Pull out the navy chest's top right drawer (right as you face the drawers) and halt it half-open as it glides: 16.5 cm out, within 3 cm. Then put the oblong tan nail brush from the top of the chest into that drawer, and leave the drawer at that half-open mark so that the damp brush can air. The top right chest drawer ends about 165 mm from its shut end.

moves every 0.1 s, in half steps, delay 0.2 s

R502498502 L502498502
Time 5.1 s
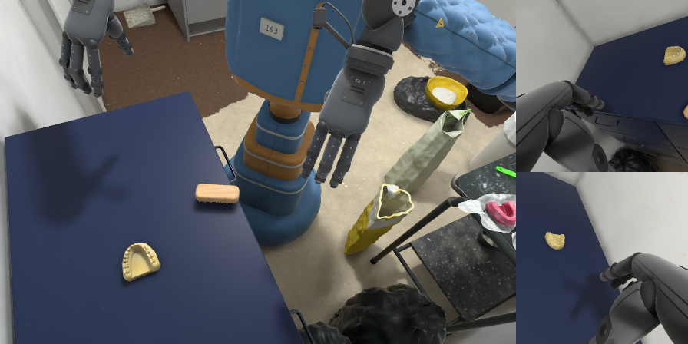C558 R433611372500600500463500407096t517487622i529606624m506607625r482607621e397592454 L531609329500600500536500593096t517513622i529394623m506393625r482393621e614587349

hold
R502500502e500496500 L502500502e500498502
Re501490504 Le504492503
Re501484506 Le505488505
Re500480508 Le505486505
Re500480508 Le505484505
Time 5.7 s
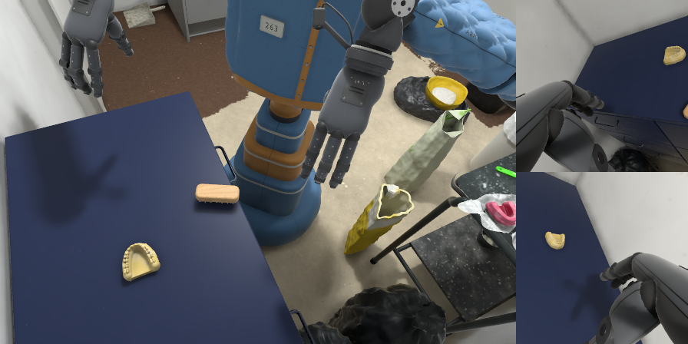C558 R433611372500600500463500407096t517487622i529606624m506607625r482607621e397590454 L530609329500600500536500593096t517513622i529394623m506393625r482393621e614586350

Re501480506 Le505482505
R502498502e501480506 Le505484505
Re501482504 L502496502e503486505
R502496502 Le504488503
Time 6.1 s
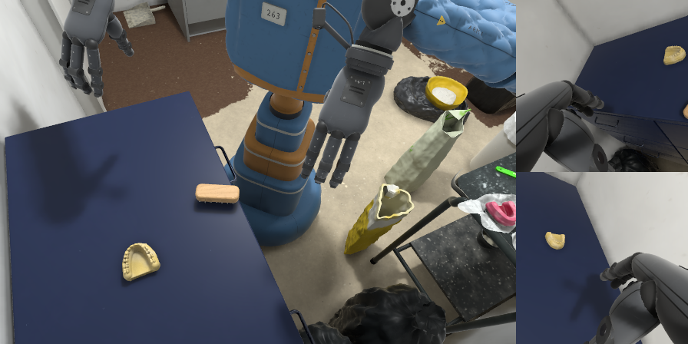C558 R433611372500600500463500407096t517487622i529606623m506607625r482607621e397586457 L530610329500600500536500593096t517513622i529394623m506393625r482393621e616582351

R502496502
hold
hold
hold
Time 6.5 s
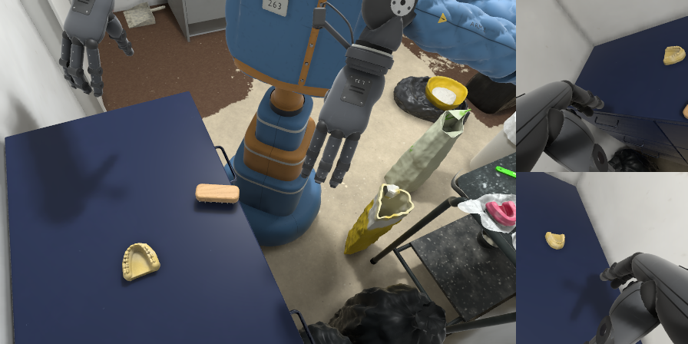C558 R433611373500600500463500407096t517487622i529606623m506607625r482607621e397583458 L530609329500600500536500593096t517513622i529394623m506393625r482393621e617580351

hold
hold
L497510514495504505500t500495501i499505501m500506500r501506500
L491526527490510510500t500490502i499511501m500511500r501511500
L485540538485516513500t500490501i499511501m500512500r501512500
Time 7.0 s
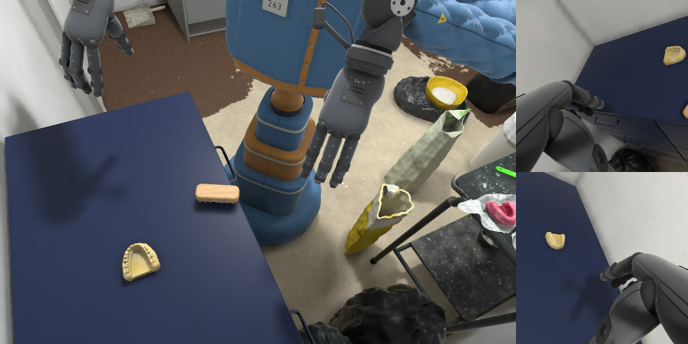C558 R433611373500600500463500407096t517487622i529606623m506607625r482607621e397583458 L530609329500600500536500593096t517513622i529394623m506393625r482393621e616580351

L481548545482518517500t500488501i499512500m500512500r501512500
L478554551480520521500t500488500i499512500m500512500r501512500
L478556553480522521500t500489500i499512500m500512500r501512500
L478556553480522521500t500489500i499512500m500512500r501512500e519548518
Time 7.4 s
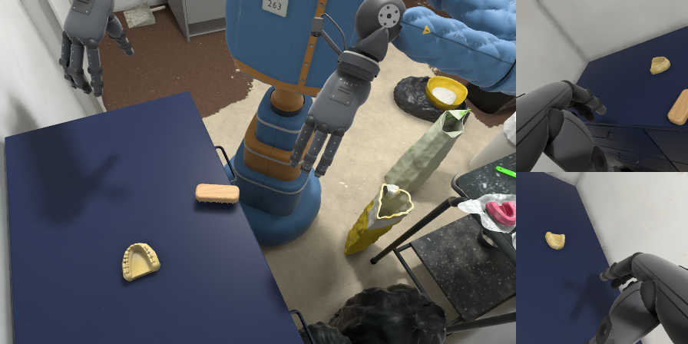C558 R433611373500600500463500407096t517487622i529606623m506607625r482607621e397583458 L526618336490599490545514588079t517501624i528407625m506406625r483406621e620587353

L478556553480520521500t500489500i499512500m500512500r501512500
L478556553480520521500t500489500i499512500m500512500r501512500
L478558551480522521500t500491500i499511500m500512500r501512500
L478556551478522520500t500491500i499506500m500505500r500505500
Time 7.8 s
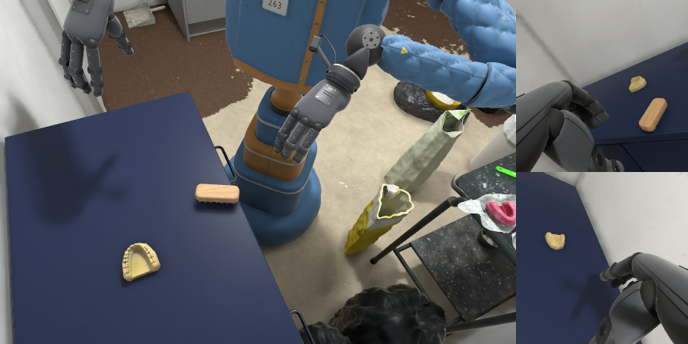C558 R433611372500600500463500407096t517487622i529606623m506607625r482607621e397582458 L520631347472593478555535576050t517488624i526422625m506420625r485421621e624599357

L478556551478520520500t500492500i500504500m500505500r500504500
L476556550480520521500t500492498i499506498m500503499r500502500e504558533
L476556548480522521500t500499500i500501500m500502500
L476556548477522522500t500497499i500502499
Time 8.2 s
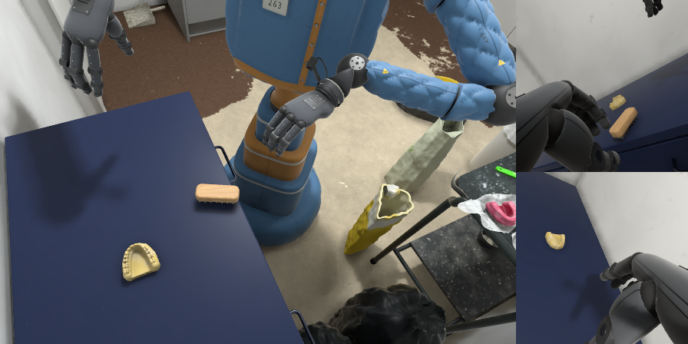C558 R433611373500600500463500407096t517487622i529606623m506607625r482607621e397582458 L514644358454583469559554559029t517477624i525432625m506430625r485431621e627614364

L478558549477520522500t501489498i500505499m500503499
L476560548478520520500t500499500i500501500m500501500e489550537
L473562544480520519500t500494499i500503500m500503500e478544528
L470566529485516515500t499506501i500495501m500499500e467542522
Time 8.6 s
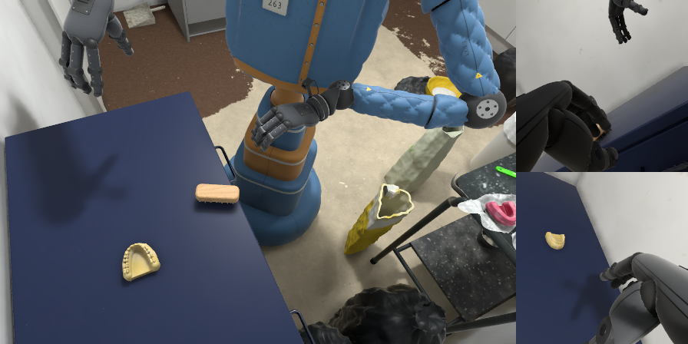C558 R433611373500600500463500407096t517487622i529606623m506607625r482607621e397582458 L508657369437569466557572539021t517472623i525436624m506433624r486433621e627627374

L465568512490510510500m500499500e457536514
L464556497495506505500
L465544489
L464534485
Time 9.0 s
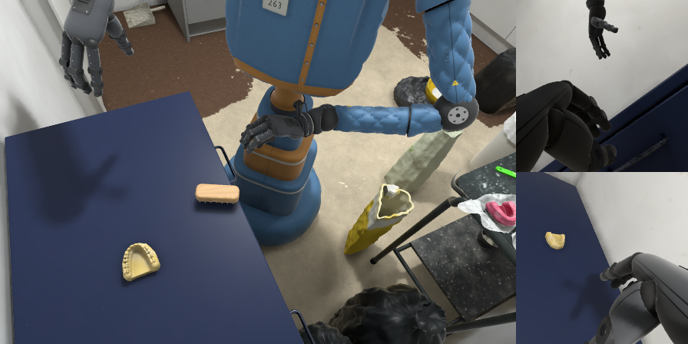C558 R433611373500600500463500407096t517487622i529606623m506607625r482607621e397582458 L501672375425558467552582524020t517471623i525434624m506434624r486433621e620636379

L462530485
L464526485
L472520486
L485508493
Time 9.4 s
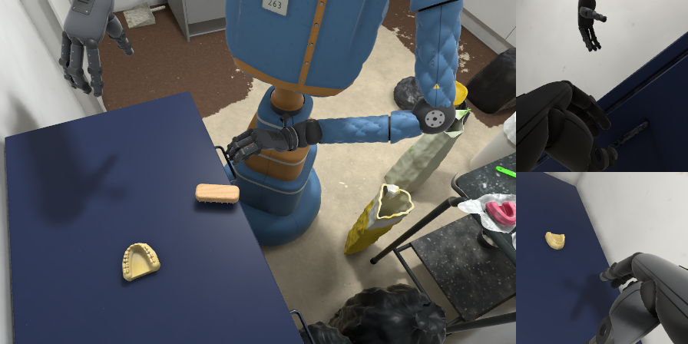C558 R433611373500600500463500407096t517487622i529606623m506607625r482607621e397582458 L492681372424557467552582523024t517473623i525433624m506433624r486433621e609641380

L496500499
hold
Lt500498500i500502500m500502500r500503500
Lt500496500i500504500m500504500r500505500
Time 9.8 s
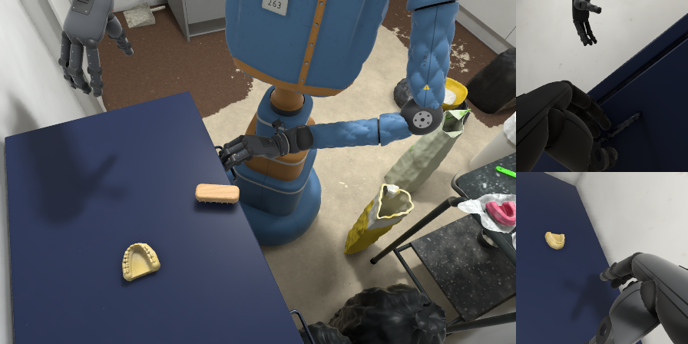C558 R433611373500600500463500407096t517487622i529606623m506607625r482607621e397582458 L488685370425557467552582523024t517473623i525433624m506433624r486433621e604642380

Lm500504500r500505500
Lt500497500i500504500m500504500r500505500
Lt500497500i500504500m500504500r500505500
Li500504500m500504500r500505500
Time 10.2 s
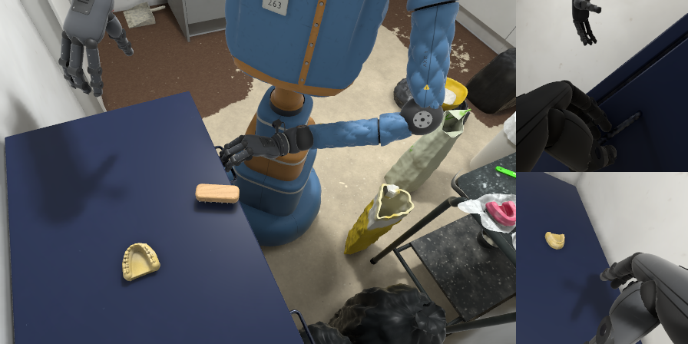C558 R433611373500600500463500407096t517487622i529606623m506607625r482607621e397582458 L488685370425557467552582523017t517470623i525436624m506437624r486437621e604642380

Lt500497500i500504500m500504500r500506500
Lt500497500i500505500m500504500r500506500
Li500505500m500504500r501506500
Lt500497500i500505500m500505500r500501500
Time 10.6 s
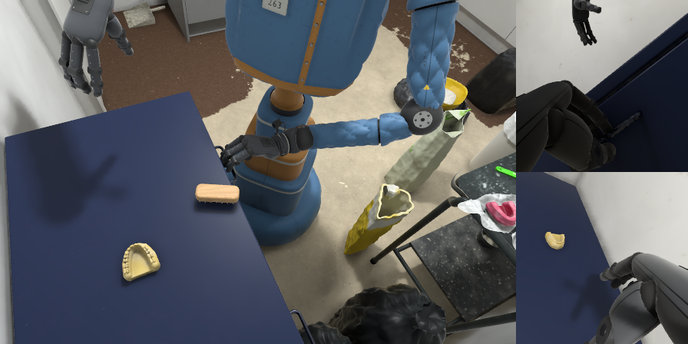C558 R433611373500600500463500407096t517487622i529606623m506607625r482607621e397582458 L488685370425557467552582523009t517467623i525441625m506442624r487444621e604642380

Lt500501500i500505500m500505500r500500499
Lt500499500i500501500m500499500r500503499
Lt501487496i499507497m500502498r500504498
Lt503473489i499514493m500506496r500505498
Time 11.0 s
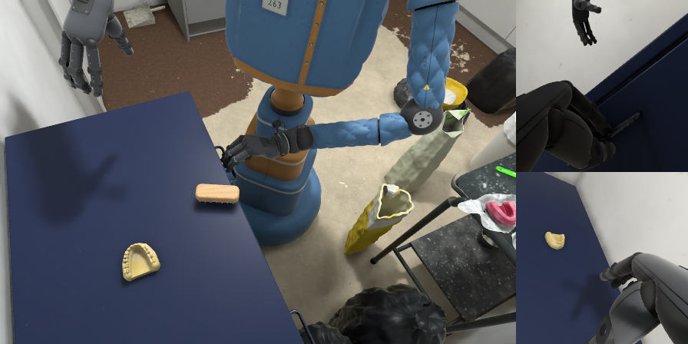C558 R433611373500600500463500407096t517487622i529606623m506607625r482607621e397582458 L488684370425557467552582523003t517466623i524446625m506446625r487445621e604642380

Lt505465482i498519490m500510495r501507497
hold
Li499518491m500509496
Lt505470485r501507497
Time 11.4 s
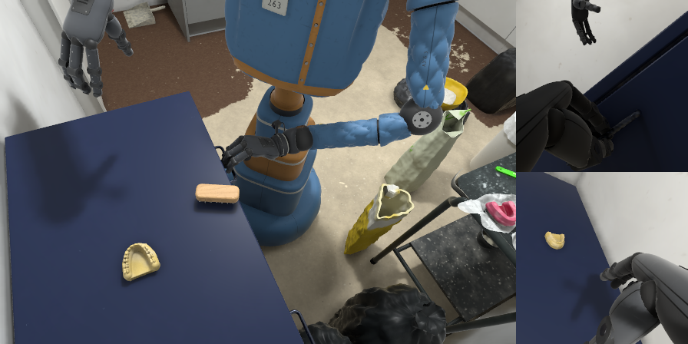C558 R432611372500600500463500407096t517487622i529606623m506607625r482607621e397582458 L487685370425557467553582523000t516461622i524448623m506448623r487446621e604642380

Li499518491
R508498500t500502501i500498501m500497500r500497500 L509490504r501507497
R520506490500496500500t500508502i499492501m500492500r501492500 L517494507
R537518477500494500500t500511501i499489501m500488500r501488500 L530496514
R556526466500492502500t500510501i499489500m500488500r501489500 L547496521
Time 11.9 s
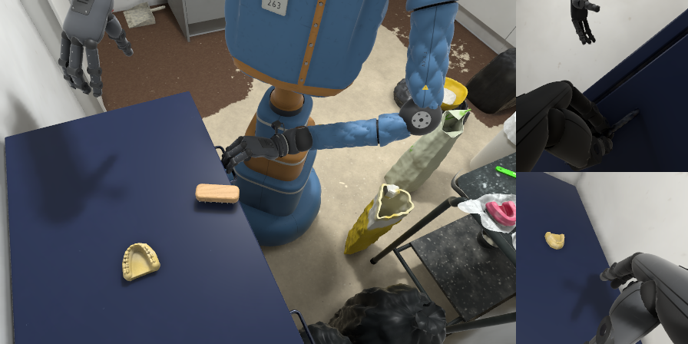C558 R433611372500600500463500407096t517488622i529606624m506607625r482606621e397582458 L487685370425557467553582522000t516460622i524448623m506449623r487446621e604642380

R568532456500488502500t500512500i499489500m500488500r501488500 L560496526i498519490r501509496
R573536451500486500500t500512500i499489500m500488500r501489500 L570496530
R575538449498486500500t500510501i500495501m500498500r501494500 L577496533
R575540449498486500500t500501500i500499500m500499500r500499500 L581496536e560482506
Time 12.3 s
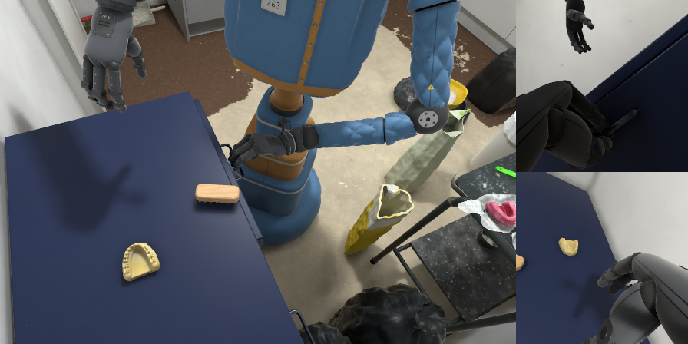C558 R443617364500600500470500405076t517500624i528592625m506593625r483592621e401586447 L494686373425557467552582522000t516459621i524448624m506449624r487446622e610641381

R575540449500486500500t500499500i500499500m500499500r500498500 L583496536
R575540449500486502500t500513499i499491500m500494500 L583496536t506471485i498521490m500509495
R575538449498488502500t500500499i500499500m500498500r500498500 L581496536
R575538449498488500500t500504500i500498500m500498500r500499500 L573496533
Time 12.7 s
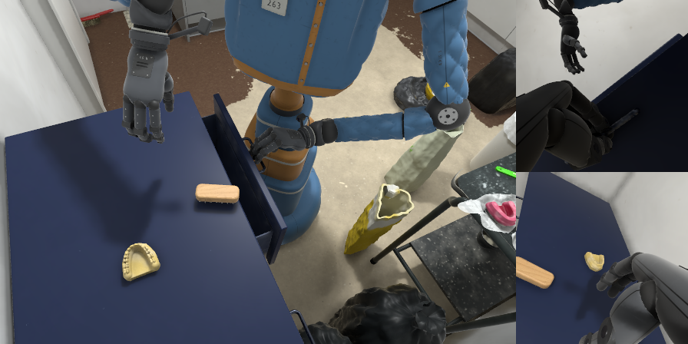C558 R459627353500600501481501402064t517507624i527586625m506588625r484587621e409591432 L508686379425557467552582522000t516459621i524448624m506449624r487446621e622638383

R573538451498486500500t500495500i500503500 L564494529
R568536454498486500500 L549496522
R561532459498488500500 L535496517
R547522468498492500500 L524496511
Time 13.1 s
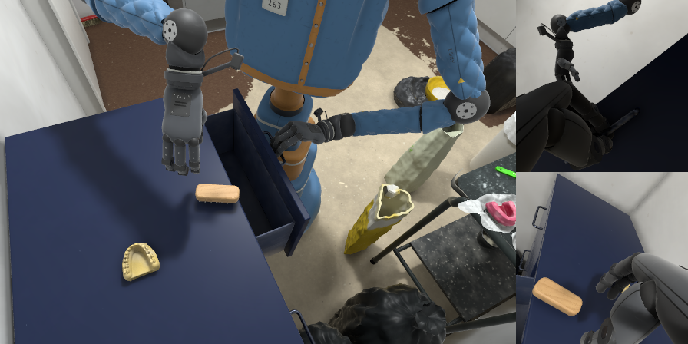C558 R475637341500600500491500400056t517511624i527583625m506584625r484584621e420596419 L522686385425557467552582522000t517459622i524448624m506449623r487446621e631635385

R532516480500494500500
R516506491
hold
hold
